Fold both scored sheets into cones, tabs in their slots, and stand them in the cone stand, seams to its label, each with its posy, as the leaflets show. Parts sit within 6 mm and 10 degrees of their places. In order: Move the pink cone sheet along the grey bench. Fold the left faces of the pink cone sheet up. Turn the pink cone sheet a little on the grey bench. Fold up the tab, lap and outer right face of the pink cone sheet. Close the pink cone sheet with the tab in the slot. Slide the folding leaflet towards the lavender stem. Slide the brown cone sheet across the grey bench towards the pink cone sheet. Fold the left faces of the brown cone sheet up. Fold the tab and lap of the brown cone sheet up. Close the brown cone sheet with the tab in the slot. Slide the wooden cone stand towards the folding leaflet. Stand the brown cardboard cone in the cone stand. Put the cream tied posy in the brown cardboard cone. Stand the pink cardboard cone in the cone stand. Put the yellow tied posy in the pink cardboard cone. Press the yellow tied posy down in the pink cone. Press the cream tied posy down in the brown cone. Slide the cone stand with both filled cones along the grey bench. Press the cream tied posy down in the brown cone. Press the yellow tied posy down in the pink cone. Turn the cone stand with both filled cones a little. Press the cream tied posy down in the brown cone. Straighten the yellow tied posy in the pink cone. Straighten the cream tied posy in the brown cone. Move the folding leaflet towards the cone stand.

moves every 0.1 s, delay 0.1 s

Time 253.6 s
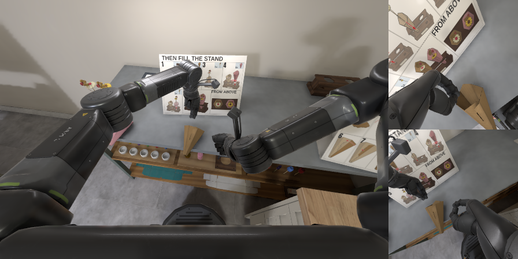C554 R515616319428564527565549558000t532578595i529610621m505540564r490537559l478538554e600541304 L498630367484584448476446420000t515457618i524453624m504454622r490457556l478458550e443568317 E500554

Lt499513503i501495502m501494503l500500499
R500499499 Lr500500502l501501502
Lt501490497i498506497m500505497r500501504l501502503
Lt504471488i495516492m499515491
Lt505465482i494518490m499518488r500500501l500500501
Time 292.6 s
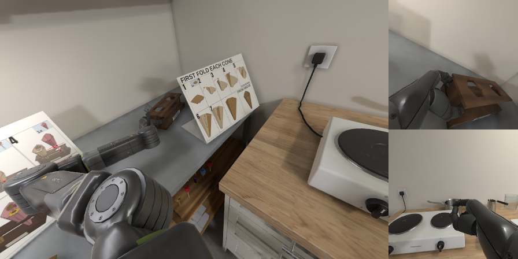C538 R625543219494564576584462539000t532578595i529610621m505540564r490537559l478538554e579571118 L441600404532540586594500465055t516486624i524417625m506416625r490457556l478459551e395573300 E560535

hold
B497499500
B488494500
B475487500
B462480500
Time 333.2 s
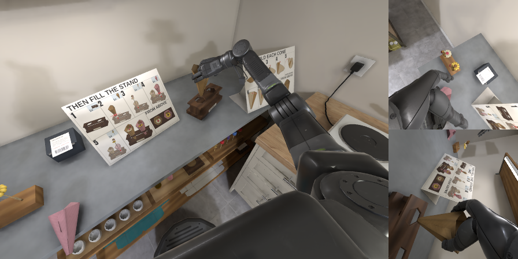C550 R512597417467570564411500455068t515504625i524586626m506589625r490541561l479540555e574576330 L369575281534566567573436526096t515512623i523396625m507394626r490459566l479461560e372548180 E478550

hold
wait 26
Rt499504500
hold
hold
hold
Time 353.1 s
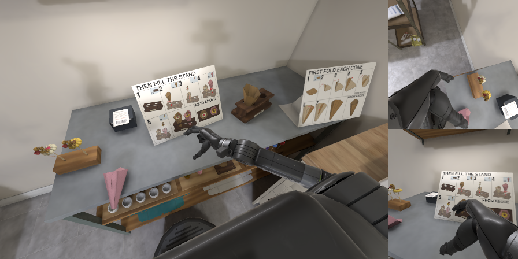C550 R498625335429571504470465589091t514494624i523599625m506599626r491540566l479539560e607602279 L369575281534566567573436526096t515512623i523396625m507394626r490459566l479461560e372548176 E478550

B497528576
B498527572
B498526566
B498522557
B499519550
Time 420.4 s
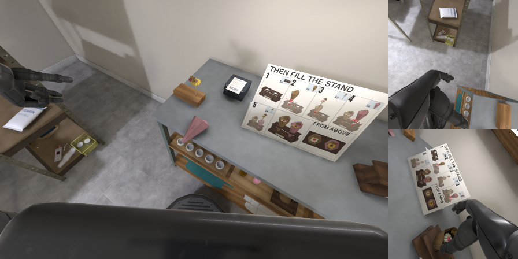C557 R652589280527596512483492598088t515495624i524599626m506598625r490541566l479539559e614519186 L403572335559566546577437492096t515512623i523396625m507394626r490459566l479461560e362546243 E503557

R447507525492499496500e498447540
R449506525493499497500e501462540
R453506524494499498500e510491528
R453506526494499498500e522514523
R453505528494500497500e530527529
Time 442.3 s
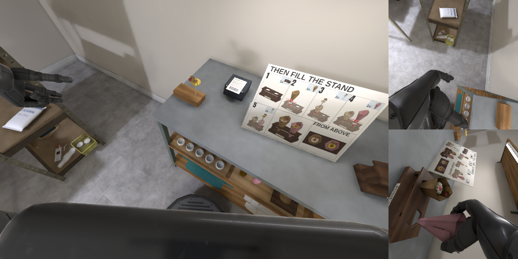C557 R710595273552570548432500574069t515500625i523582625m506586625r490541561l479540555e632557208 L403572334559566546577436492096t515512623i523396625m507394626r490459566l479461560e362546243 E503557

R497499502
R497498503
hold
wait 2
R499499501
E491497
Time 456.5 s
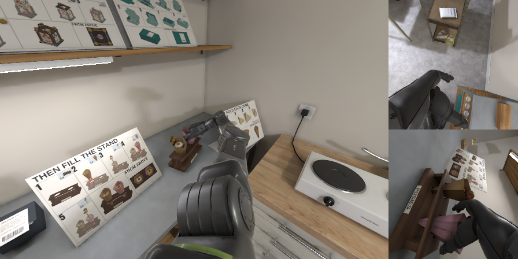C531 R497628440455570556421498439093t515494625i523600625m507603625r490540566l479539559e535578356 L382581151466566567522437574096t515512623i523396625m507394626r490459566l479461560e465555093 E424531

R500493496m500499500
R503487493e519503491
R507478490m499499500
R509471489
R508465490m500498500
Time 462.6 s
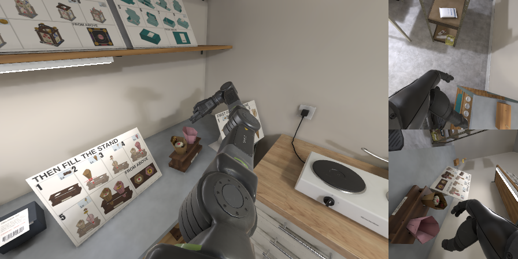C531 R506591432451577542434498425061t515508625i523584626m507583626r490540566l479540559e541562357 L382582151466566567522437574096t515512623i523396625m507394626r490459566l479461560e465555093 E424531

R483493462496490495500t500509500i500488500m500488500
R475496456495489495500t500509500i500489500m500494500
R469499453494488495500t500509500i500494500m500494500
R465501451494487494500t500501499m500497499
R464502452494487494500t500503499i500496499m500495499r500500498l500500498
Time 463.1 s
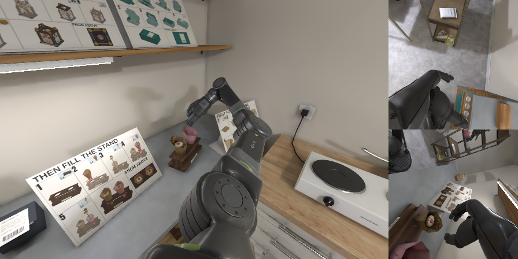C531 R495589411452584527448497415032t515522625i523569626m507569626r490540566l479540559e550567352 L382582151466566567522437574096t515512623i523396625m507394626r490459566l479461560e465555094 E424531

R464502452494487495500t500504500i500499500m500499500r500500501l500499500
R465502453494487495500t500504500i500498500m500499500r499500500
R465502453494487495500t500504500i500499500m500499500r500500498l500500499
R464502453494487495500t500501500i501500500m499500500r500500501l500500501
R463502454494487495500i500501500m500501500r500500501l500500501
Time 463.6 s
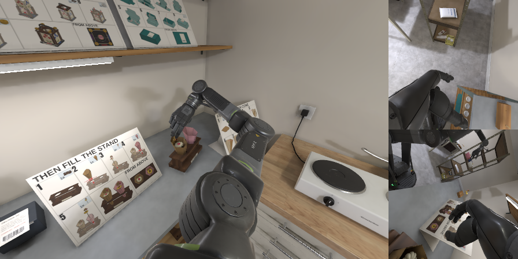C531 R478590387457590508468493406025t515526624i523566625m506566625r490540564l479539558e550566352 L382582151466566567522436574096t515512623i523396625m507394626r490459566l479461560e465555094 E424531

R463503453494486495500
R464503454494487495500
R464503453494487495500
R464502454495487495500
R464502454495487495500
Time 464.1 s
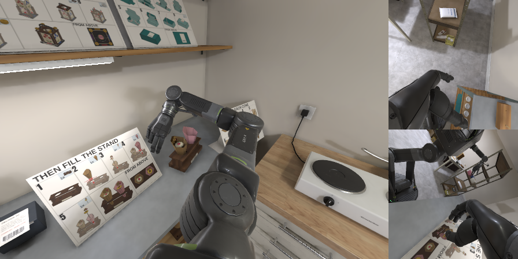C531 R460592362466593490490486402026t515526624i523567625m506568625r490540566l478539560e540562358 L382582151466566567522436574096t515512623i523396625m507394626r490459566l479461560e465555094 E424531

R464502454494488495500
R463503453494487495500
R463503453494487495500
R465503455495487495500
R468503459495488495500
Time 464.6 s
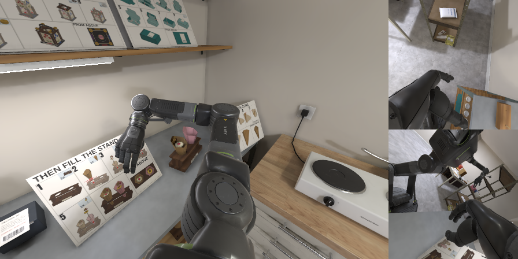C531 R443594338478594475510477403026t515526624i523567625m506568625r490540566l478539560e519556364 L382582151466566567522436574096t515512623i523396625m507394626r490459566l479461560e465555094 E424531

R472502464494488495500e452490501
R477502471494488495500
R483501480496490496500
R492501490498494498500
R498499497
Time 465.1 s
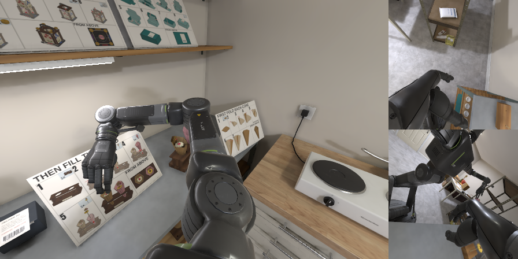C531 R432595323493593464526467409026t515526624i523567625m506568625r490540566l478539560e500553364 L382582151466566567522436574096t515512623i523396625m507394626r490459566l479461560e466555094 E424531

hold
hold
hold
hold
R499500501
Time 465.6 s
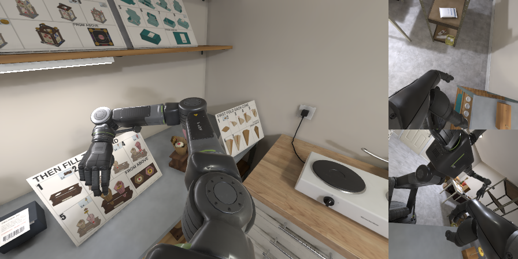C531 R431595323492593464527467409026t515526624i523567625m506568625r490540566l478539560e500553364 L382582151466566567522436574096t515512623i523396625m507394626r490459566l479461560e466555094 E424531

R500500502
hold
hold
hold
hold
B501501503
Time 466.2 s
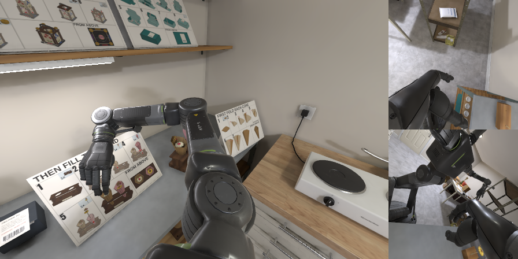C531 R431595323492593464527467409026t515526624i523567625m506568625r490540566l478539560e500553364 L382582151466566567522436574096t515512623i523396625m507394626r490459566l479461560e466555094 E424531

B503502512
B507504524
B510506537
B513507547
R497500499 B516509557
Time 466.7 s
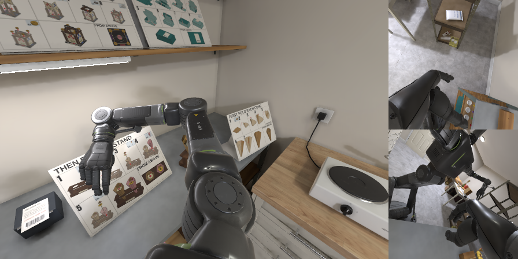C531 R431595323492593464527467409026t515526624i523567625m506568625r490540566l478539560e499553364 L382582151466566567522437574096t515512623i523396625m507394626r490459566l479461560e465555094 E424531

B518511565
B519512571
B520512574
B520512575
B520513575
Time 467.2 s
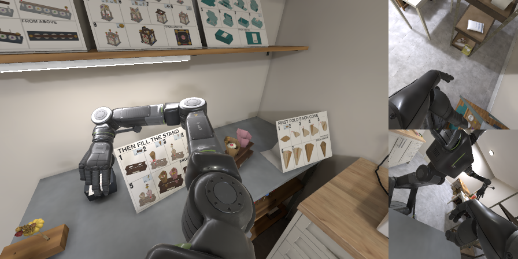C531 R431595323493593464527467410026t515526624i523567625m506568625r490540566l478539560e500553364 L382582151466566567522436574096t515512623i523396625m507394626r490459566l479461560e466555094 E424531

B520513574
B519511570
B517510564
B515509556
B513508547
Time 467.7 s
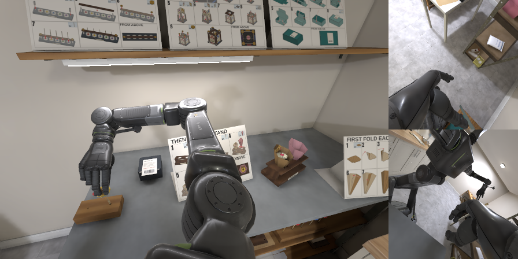C531 R432595323493593464527467409026t515526624i523567625m506568625r490540566l478539560e500553364 L382582151466566567522436574096t515512623i523396625m507394626r490459566l479461560e466555094 E424531

B510506537
B507504524
B504502512
hold
hold
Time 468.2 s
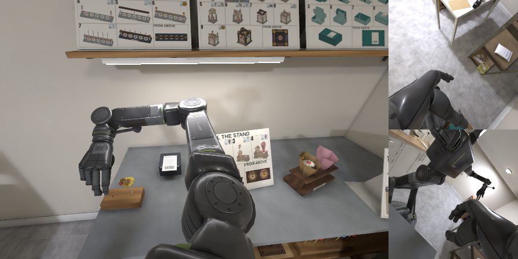C531 R431595323493593464527467409026t515526624i523567625m506568625r490540566l478539560e500553364 L382582151466566567522436574096t515512623i523396625m507394626r490459566l479461560e466555094 E424531

hold
hold
hold
hold
hold
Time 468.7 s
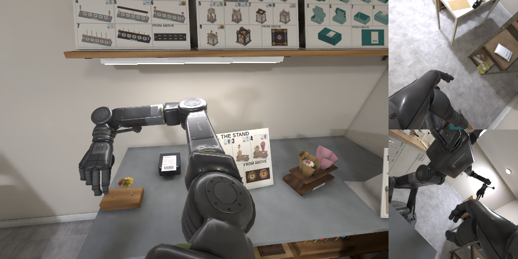C531 R431595323492593464527467409026t515526624i523567625m506568625r490540566l478539560e500553364 L382582151466566567522436574096t515512623i523396625m507394626r490459566l479461560e466555094 E424531

R499502510
R497505521
R496507532
R494509538
R494512541500499499500
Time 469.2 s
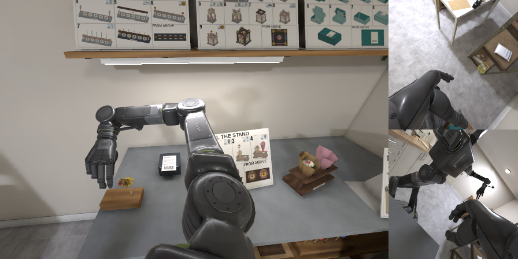C531 R430598335492593464527467410026t515526624i523567625m506568625r490540566l478539560e498554364 L382582151466566567522436574096t515512623i523396625m507394626r490459566l479461560e466555094 E424531

R494514538
R495517530
R497520521e487503496
R499520511e491503499
R500517504e495502500
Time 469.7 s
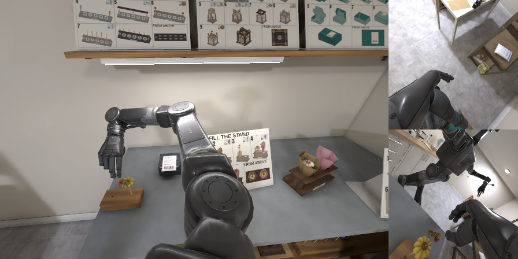C531 R428608348493593463527466410026t515526624i523567625m506568625r490540566l478539560e491557362 L382582151466566567522436574096t515512623i523396625m507394626r490459566l479461560e466555094 E424531

R500510500
R500502499
hold
hold
hold
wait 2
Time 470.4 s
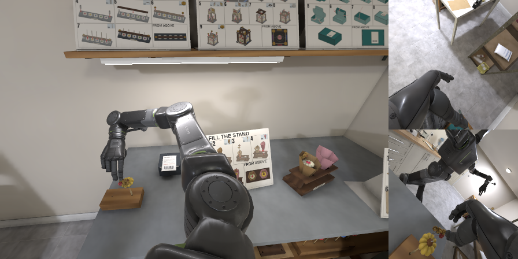C531 R428610348493593464528467410026t515526624i523567625m506568625r490540566l478539560e490557362 L382582151466566567522436574096t515512623i523396625m507394626r490459566l479461560e466555094 E424531

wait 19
R500507500
R500515500
R500521501
R501521501
R501516500
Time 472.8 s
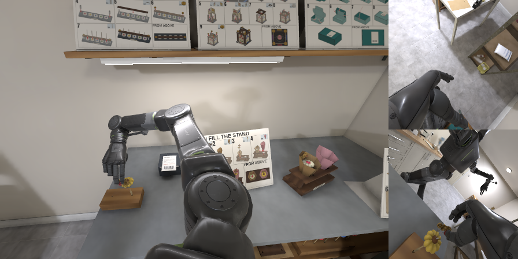C531 R428617348493593464528467410026t515526624i523567625m506568625r490540566l478539560e489559362 L382582151466566567522436574096t515512623i523396625m507394626r490459566l479461560e466555094 E424531

R500511500
hold
hold
hold
Rt500505500i500495500m500495500
hold
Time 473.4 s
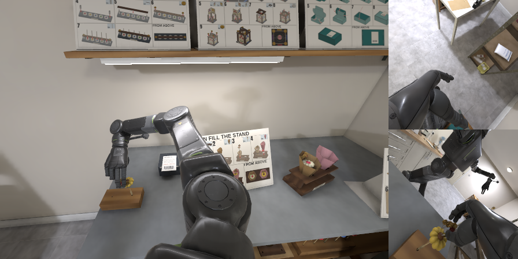C531 R428620348493593464528467410025t515527624i523566626m506567625r490540566l478539560e488561362 L382582151466566567522436574096t515512623i523396625m507394626r490459566l479461560e466555094 E424531

Rt500505500i500495500m500495500
Rt500504500i500495500m500495500
Rt500504500i500495500m500495500
Rt500504500i500494500m500495500
Rt500505500i500494500m500495500
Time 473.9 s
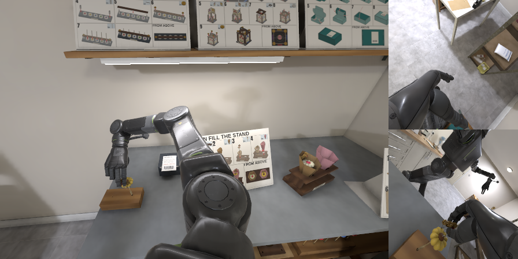C531 R428620348493593464528467410009t515534625i524558626m506558625r490540566l478539560e488561362 L382582151466566567522436574096t515512623i523396625m507394626r490459566l479461560e466555094 E424531

Rt499500500m500495500
Rt500503499i500498499m500499499
Rt500506498i499498499r500500498l501501498
Rr500500497
Rt500506499i499496499m500498500l501500497
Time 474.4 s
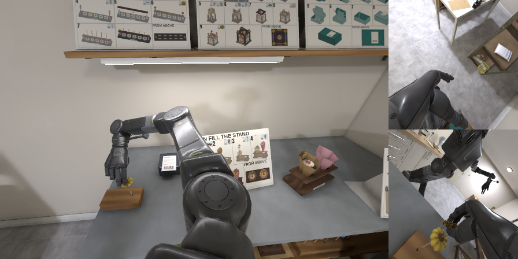C531 R428620348493593464527467410006t515535624i524556626m507557625r490540564l479540558e488561362 L382582151466566567522436574096t515512623i523396625m507394626r490459566l479461560e466555094 E424531

Rr500500497l500500498
hold
R500500499
Rr500501499l500501499
R500497500
R500492500
R500484500
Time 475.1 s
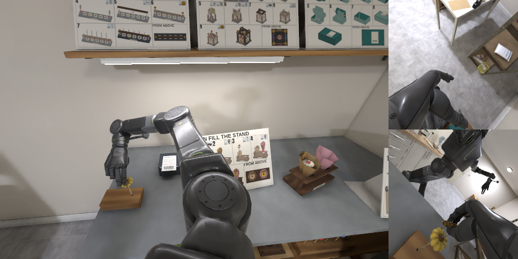C531 R428619348493593464527467410005t515536625i524555626m507555625r490541561l478541555e489560362 L382582151466566567522436574096t515512623i523396625m507394626r490459566l479461560e466555094 E424531

R500477500
R500473500t500505499i500496499m499498499
R500473500
R500481500e502492501
hold
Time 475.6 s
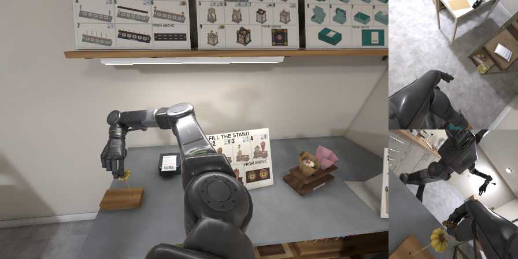C531 R428608348493593464527467410003t515537625i524553626m506555625r490541561l478541555e491557363 L382582151466566567522436574096t515512623i523396625m507394626r490459566l479461560e466555094 E424531

hold
hold
hold
hold
hold
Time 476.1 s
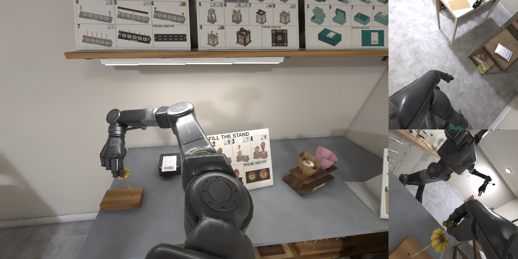C531 R428608348493593464528467410004t515536625i524554626m506555625r490541561l478541555e491557362 L382582151466566567522436574096t515512623i523396625m507394626r490459566l479461560e466555094 E424531

R501499499
hold
Rt502506498
hold
hold
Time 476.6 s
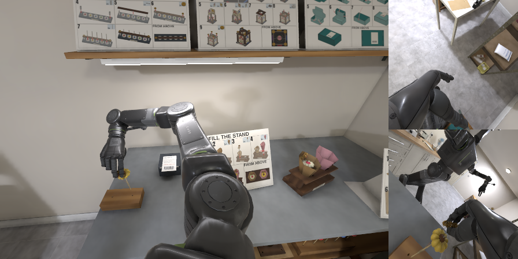C531 R428608348493593464528467410005t515535625i524554626m506555625r490541561l478541555e491557362 L382582151466566567522436574096t515512623i523396625m507394626r490459566l479461560e466555094 E424531

hold
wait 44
R499497499500504500500
R498495499500507500500
R497494500500511500500
R497493500500513500500
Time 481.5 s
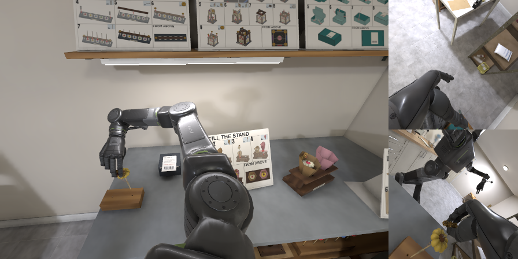C531 R428607348491593465520467408005t515535625i524554626m506555625r490541561l478541555e494557363 L382582151466566567522436574096t515512623i523396625m507394626r490459566l479461560e466555094 E424531

R496491500500516500500
R496490499500517500500
R495489499500518500500
R495488498500518500500
R495485498500518501500
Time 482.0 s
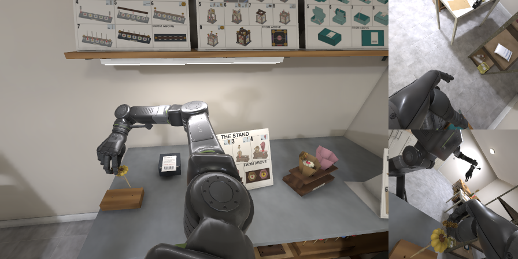C531 R425602348481593469492467406005t515535625i524554626m506555625r490541561l478541555e504556364 L382582151466566567522436574096t515512623i523396625m507394626r490459566l479461560e466555094 E424531

R496483497500518501500
R496481496500518500500
R496480495500518500500
R496478494500518501500
R496478495500517501500
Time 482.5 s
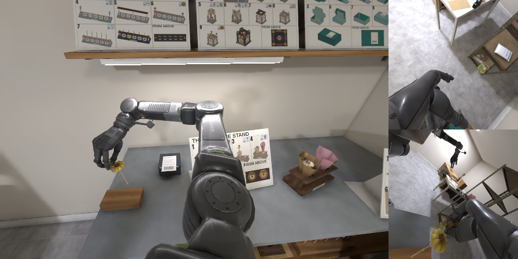C531 R422592346472593477463467413005t515535625i524554626m506555625r490541561l478541555e516556364 L382582151466566567522436574096t515512623i523396625m507394626r490459566l479461560e466555094 E424531

R496477495500517500500
R497477495500518500500
R496476495500518500500
R497477495500518500500
R497477495500518500500
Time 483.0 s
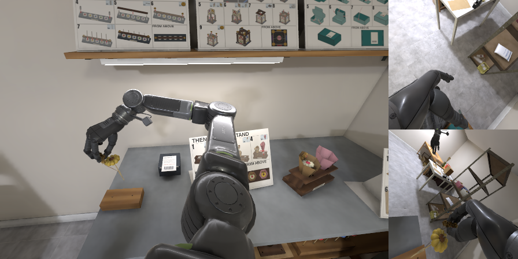C531 R420581344466593487438468429005t515535625i524554626m506555625r490541561l478541555e524557363 L382582151466566567522436574096t515512623i523396625m507394626r490459566l479461560e466555094 E424531

R497478495500517501500
R497480496500515501500
R497482497499513500500
R498486498499511500500
R498489499500509500500e502503500
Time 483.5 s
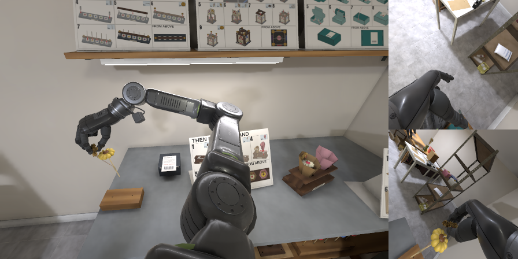C531 R419572343464593495422467447005t515535625i524554626m506555625r490541561l478541555e527557362 L382582151466566567522436574096t515512623i523396625m507394626r490459566l479461560e466555094 E424531

Re501503500
hold
R499499500500500500500
hold
hold
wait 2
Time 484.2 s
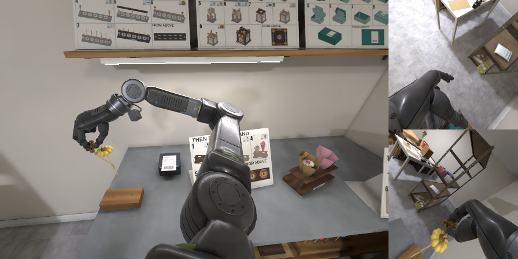C531 R419569342463593497420467450005t515535625i524554626m506555625r490541561l478541555e527557362 L382582151466566567522436574096t515512623i523396625m507394626r490459566l479461560e465555094 E424531

R499501500
hold
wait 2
B499499498
B496497491
B491494480
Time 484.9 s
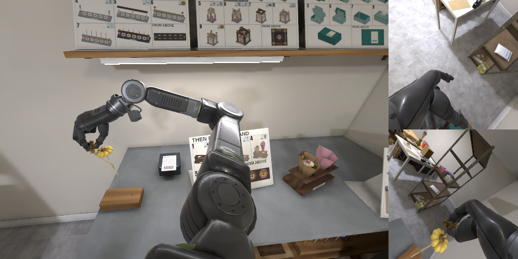C531 R419570342463593497420467450005t515535625i524554626m506555625r490541561l478541555e529557362 L382582151466566567522436574096t515512623i523396625m507394626r490459566l479461560e465555094 E424531

B485490467
B479486456
B474483447
B470481438
B467480432
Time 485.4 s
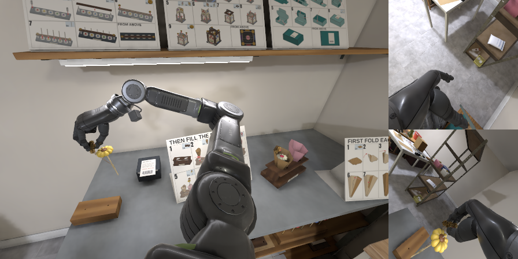C531 R419570343464593497420467450005t515535625i524554626m506555625r490541561l478541555e534557362 L382582151466566567522436574096t515512623i523396625m507394626r490459566l479461560e465555095 E424531

B465478428
B464477425
B463478423
B464479425
B466479428
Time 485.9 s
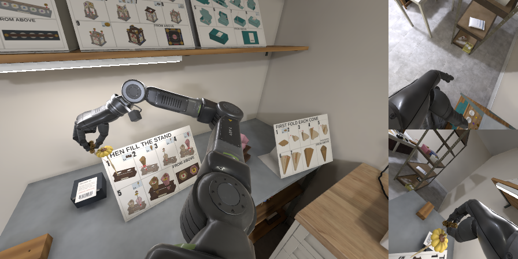C531 R419570342463593497420467450005t515535625i524554626m506555625r490541561l478541555e533557361 L382581151466566567522437574096t515512623i523396625m507394626r490459566l479461560e464555095 E424531

B468480434
B471482441
B476484449
B481487459
B486491470
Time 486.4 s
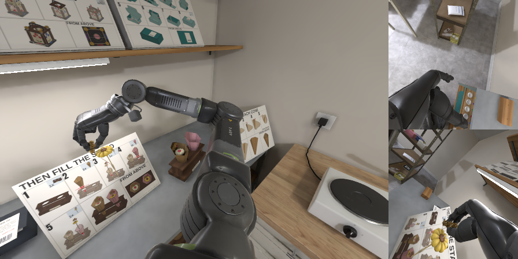C531 R419569342463593497420466450005t515535625i524554626m506555625r490541561l478541555e529557362 L382581151466566567522437574096t515512623i523396625m507394626r490459566l479461560e463555094 E424531

B492495482
hold
hold
hold
hold
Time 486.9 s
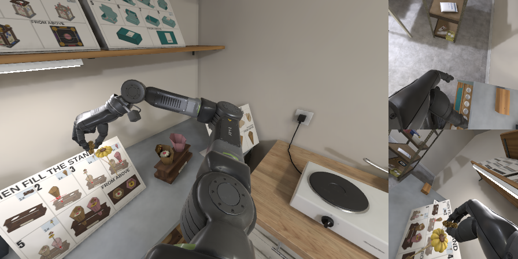C531 R419570342463593497420467450005t515535625i524554626m506555625r490541561l478541555e527557362 L382582151466566567522436574096t515512623i523396625m507394626r490459566l479461560e465555094 E424531

hold
hold
hold
hold
hold
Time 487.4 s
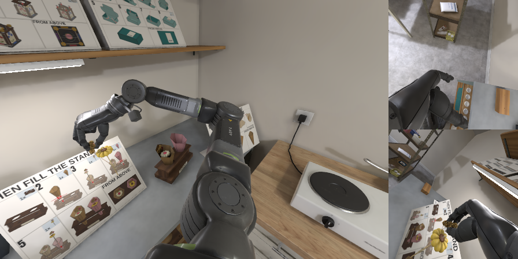C531 R419570342463593497420467450005t515535625i524554626m506555625r490541561l478541555e527557362 L382581151466566567522436574096t515512623i523396625m507394626r490459566l479461560e465555094 E424531

hold
hold
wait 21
R500499501
R506499506500503500500
R514498513500507501500
